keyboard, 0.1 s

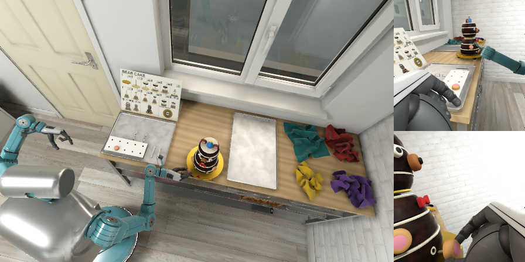R 27 1202 394, 77 46 44, 60 -29 -74, 11, tips 14 32 124, 16 72 125, 6 44 64. L -696 1124 508, 34 75 -56, -92 14 -37, 44, tips 15 -6 124, 15 -87 126, 6 -44 75. Base. Camera 1263, 6 87 49, 100 -7 0

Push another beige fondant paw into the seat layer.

R> d1 x11 thumb 1 -2 1 index 0 1 0
